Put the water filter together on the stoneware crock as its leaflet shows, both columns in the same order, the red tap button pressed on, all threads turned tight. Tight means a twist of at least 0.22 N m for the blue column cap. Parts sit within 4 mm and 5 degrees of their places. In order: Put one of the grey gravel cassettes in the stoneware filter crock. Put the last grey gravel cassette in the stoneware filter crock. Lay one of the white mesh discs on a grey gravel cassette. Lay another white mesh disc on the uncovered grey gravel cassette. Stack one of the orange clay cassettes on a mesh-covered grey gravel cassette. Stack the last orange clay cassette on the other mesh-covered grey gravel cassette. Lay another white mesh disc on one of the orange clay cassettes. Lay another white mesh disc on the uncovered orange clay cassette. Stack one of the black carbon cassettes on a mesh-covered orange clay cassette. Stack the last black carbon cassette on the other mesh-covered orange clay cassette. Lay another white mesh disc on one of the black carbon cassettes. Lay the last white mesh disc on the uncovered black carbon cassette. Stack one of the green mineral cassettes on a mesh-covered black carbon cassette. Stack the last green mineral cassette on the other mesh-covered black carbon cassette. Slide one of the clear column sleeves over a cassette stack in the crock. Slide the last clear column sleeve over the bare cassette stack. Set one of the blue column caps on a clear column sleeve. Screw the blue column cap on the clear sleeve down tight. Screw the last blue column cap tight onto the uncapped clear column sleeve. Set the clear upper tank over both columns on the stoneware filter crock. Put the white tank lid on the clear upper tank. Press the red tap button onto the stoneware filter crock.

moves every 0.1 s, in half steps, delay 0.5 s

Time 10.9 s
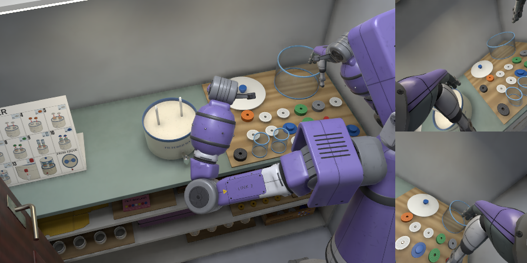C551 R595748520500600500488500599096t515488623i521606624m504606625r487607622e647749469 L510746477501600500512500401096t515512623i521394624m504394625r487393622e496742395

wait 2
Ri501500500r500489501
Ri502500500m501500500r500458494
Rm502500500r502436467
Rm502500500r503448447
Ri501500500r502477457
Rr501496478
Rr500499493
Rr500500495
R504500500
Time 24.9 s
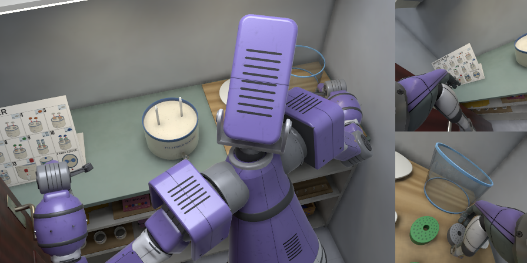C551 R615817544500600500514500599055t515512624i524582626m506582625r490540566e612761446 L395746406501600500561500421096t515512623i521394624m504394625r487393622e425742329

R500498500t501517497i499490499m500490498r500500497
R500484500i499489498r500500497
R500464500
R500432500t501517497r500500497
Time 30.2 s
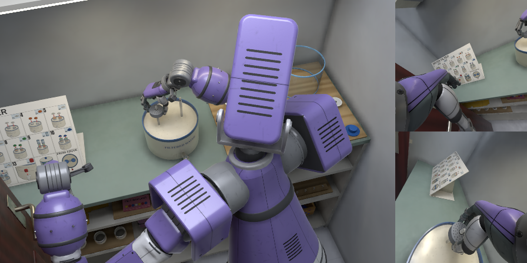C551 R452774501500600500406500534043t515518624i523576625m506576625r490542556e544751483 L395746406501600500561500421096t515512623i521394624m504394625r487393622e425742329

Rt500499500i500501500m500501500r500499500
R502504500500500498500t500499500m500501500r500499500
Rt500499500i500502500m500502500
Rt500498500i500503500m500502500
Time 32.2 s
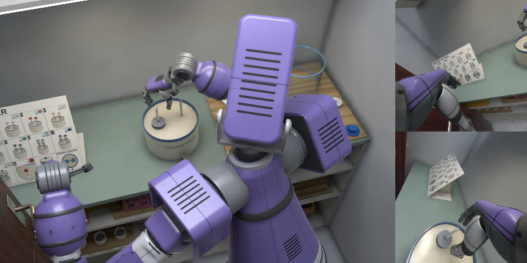C551 R459759503500600500408500540056t515511625i524583626m506582626r490540566e549747487 L395746406501600500561500421096t515512623i521394624m504394625r487393622e425742329

R626530522500534498500
R626530520500534498500
R629530515500534498500
R626530514500534498500
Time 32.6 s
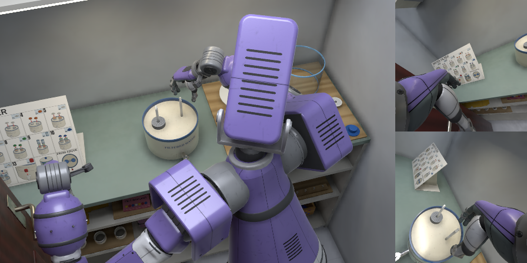C551 R485759507500600500421500562056t515511625i524583626m506582626r490540566e573749486 L395746406501600501561500421096t515512623i521394624m504394625r487393622e425742329

R613526511500532500500e610434452
R600522505500528500500e587448449
R597522502500526498500e555510430
R612526503498530499500e541550404
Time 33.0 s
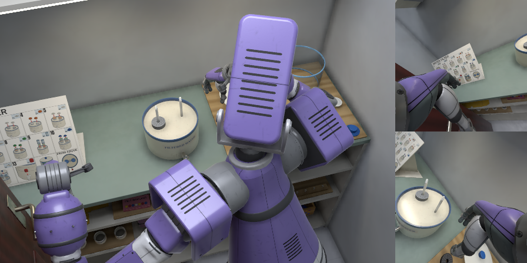C551 R513766512500600500440500580056t515511625i524583626m506582626r490540566e600746478 L395746406501600501561500421096t515512623i521394624m504394625r487393622e425742329

R626530502498534499500
R631530496500536498500
R632532494501536496500
R629532490499536496500
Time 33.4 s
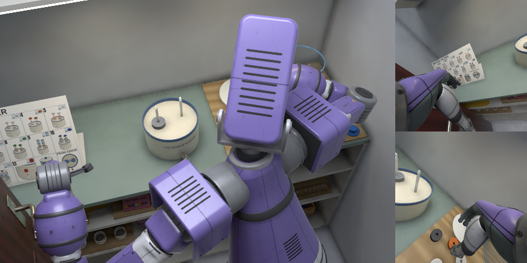C551 R537771514499600500459499591056t515511625i524583626m506582626r490540566e619739465 L395746406501600501561500421096t515512623i521394624m504394625r487393622e425742329

R629532488500536498500
R626532487500534498500
R626532485500534498500
R628532485500536498500
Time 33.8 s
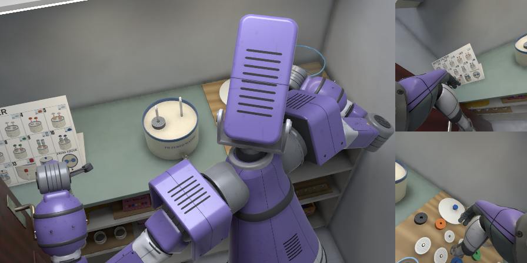C551 R563776514499600500483500598056t515511625i524583626m506582626r490540566e625748441 L395746406501600501561500421096t515512623i521394624m504394625r487393622e425742329

R622538486500536498500
R614554488500538498500e490508457
R594568488500538500500e482518474
R568580490500536500500
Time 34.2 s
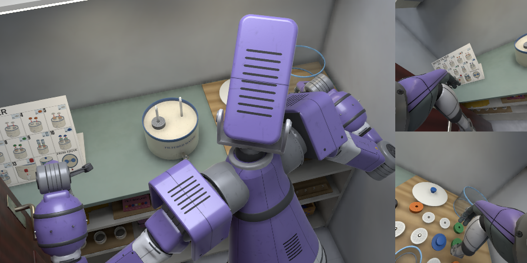C551 R591782511500600500508500600056t515511625i524583626m506582626r490540566e626752421 L395746406501600501561500421096t515512623i521394624m504394625r487393622e425742329

R538578495500528498500
R514562499500518498500
R502540500500510500500
R498516500500504500500
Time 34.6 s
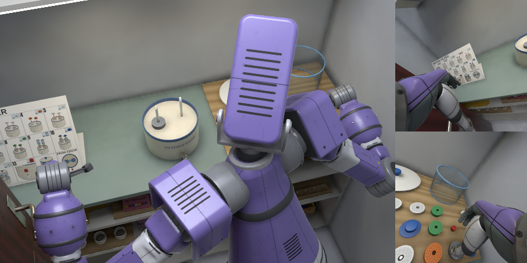C551 R617792508500600500535500594056t515511625i524583626m506582626r490540566e623754412 L395746406501600501561500421096t515512623i521394624m504394625r487393622e425742329

hold
R498500500
hold
R498504500
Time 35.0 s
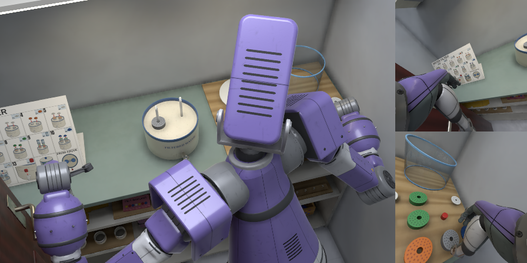C551 R624806507500600500552500586056t515511625i524583626m506582626r490540566e618760411 L395746406501600500561500421096t515512623i521394624m504394625r487393622e425742329

R500514500
R500524500502500500500
R500534500
R500536498
R500528500
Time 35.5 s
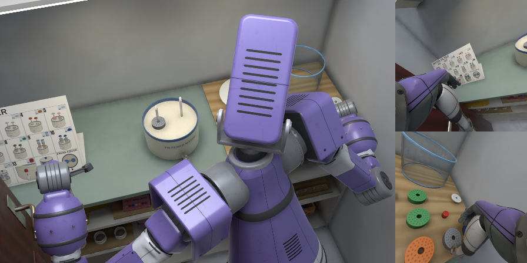C551 R624808507500600500553500585056t515511625i524583626m506582626r490540566e617761411 L395746406501600500561500421096t515512623i521394624m504394625r487393622e425742329

R500518500t500505500i500495500m500494500
R500510500t500510500i500490500m500489500
Rt500511500i500488500m500488500
R500502500t500501500i500495500m500499500
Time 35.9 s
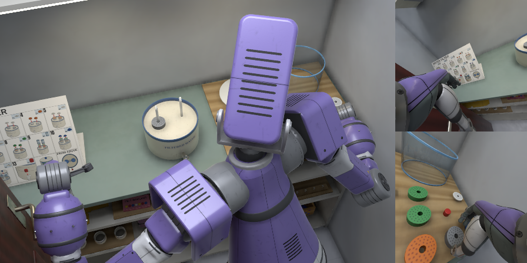C551 R624813507500600500553500585056t515511625i524583626m506582626r490540566e615763411 L395746406501600500561500421096t515512623i521394624m504394625r487393622e425742329

Rt501504499i500499499m500498498
Rt501511498i499497499m500495498r500500498
Rt502518497i499493499m500492498r500500497
R500492500t501518497i499492499m500491498
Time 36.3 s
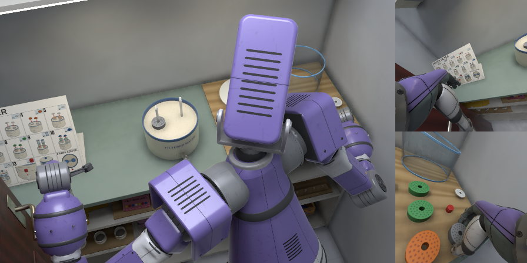C551 R624817507500600500553500585046t515515625i524576626m506576626r490540566e614764411 L395746406501600500561500421096t515512623i521394624m504394625r487393622e425742329

R500476500t501519497i499491499m500490498r500500497
R486458503500496500500r500500497
R457444508500488500500
R426438515500480500500r500501497e519486518
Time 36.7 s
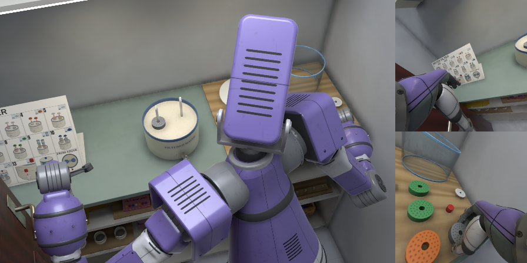C551 R624817507500600500553500585045t515516624i524575625m506576625r490540565e614764411 L395746406501600500561500421096t515512623i521394624m504394625r487393622e425742329

R400442521498472500500
R386452522498466500500
R382454523500464500500r500501498
R380452524500464500500
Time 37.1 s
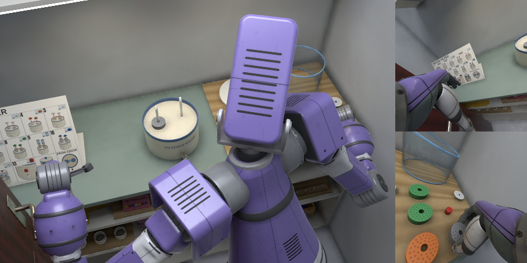C551 R622811508500600501551499586043t515516624i524575626m506575626r490540561e616762411 L395746406501600500561500421096t515512623i521394624m504394625r487393622e425742329

R382450521498466500500
R381450519499466502500r500501499
R383452517500466502500
R380452514500464502500
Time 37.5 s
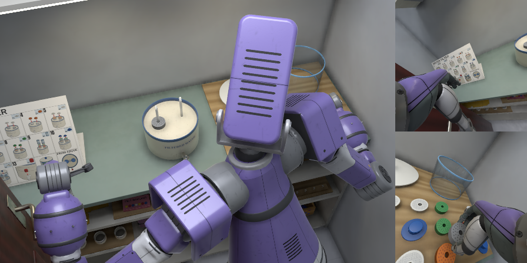C551 R600799512501600500531500595043t515516624i524575626m506575626r490541558e619761420 L395746406501600500561500421096t515512623i521394624m504394625r487393622e424742329

R379452510500464500500
R381452507500464500500
R382452503499466502500
R379450500499466502500
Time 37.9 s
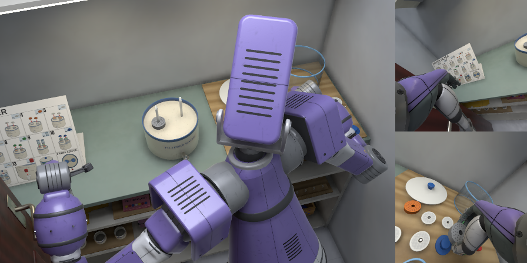C551 R574788517500600500506500600043t515516624i524575626m506575626r490543556e617760437 L395746406501600500561500421096t515512623i521394624m504394625r487393622e424742329

R378450496500464502500
R379450491500464502500
R380452489499466502500
R378452487499466502500
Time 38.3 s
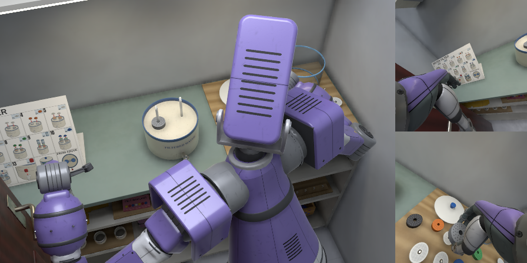C551 R548778519501600501479500598043t515516624i524575626m506575626r490543556e611756458 L395746406501600500561500421096t515512623i521394624m504394625r487393622e424742329

R379452483499466502500
R379454481500464502500
R379458483500462502500
R383474484500464502500
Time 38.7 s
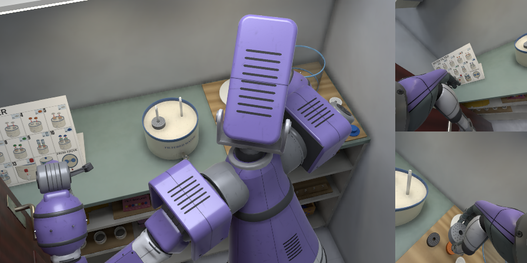C551 R522767517501600501455500589043t515516624i524575626m506575626r490543556e593754476 L395746406501600500561500421096t515512623i521394624m504394625r487393622e424742329

R394498488500466502500
R418518492500470502500
R450526495499478502500
R475526500499488502500
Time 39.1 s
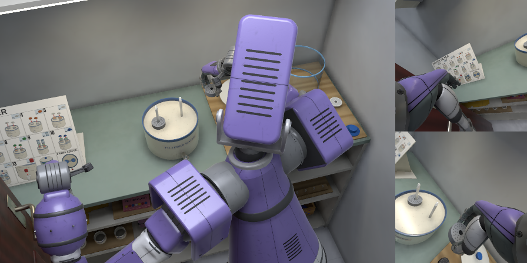C551 R496758514501600500433500574043t515516624i524575626m506575626r490543556e569752485 L395746406501600500561500421096t515512623i521394624m504394625r487393622e424742329

hold
R500504500500500502500
hold
hold
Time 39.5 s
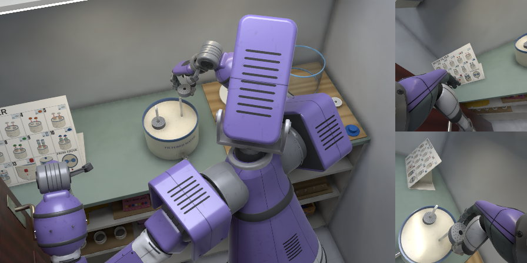C551 R475758511501600500417501556043t515516624i524575626m506575626r490543556e556750486 L395746406501600500561500421096t515512623i521394624m504394625r487393622e424742329

R502508500501500504500
R502514500499500504500
R502518500
R500522500
